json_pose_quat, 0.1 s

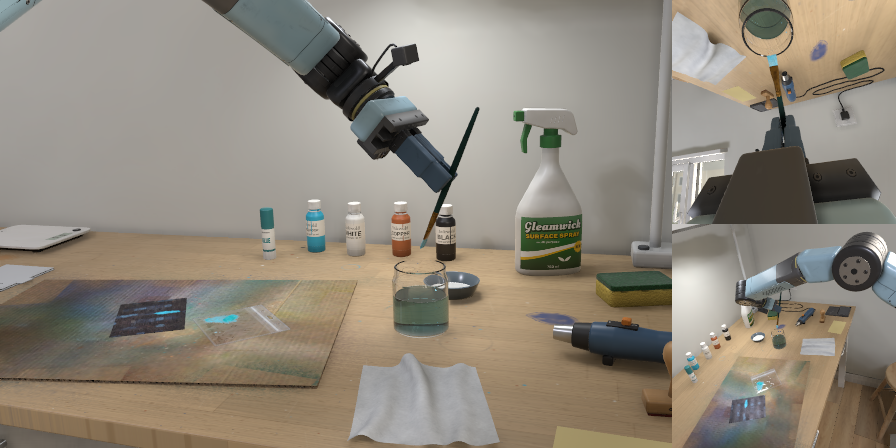R 973 -216 208, -18 -71 -68, 97 -24 0, 8. Camera 124 -386 357, 91 34 -23, 34 -94 -5
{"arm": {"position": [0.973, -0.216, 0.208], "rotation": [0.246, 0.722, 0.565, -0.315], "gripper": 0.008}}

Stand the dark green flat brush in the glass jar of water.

{"arm": {"position": [0.974, -0.214, 0.202], "rotation": [0.245, 0.722, 0.565, -0.315], "gripper": 0.000}}
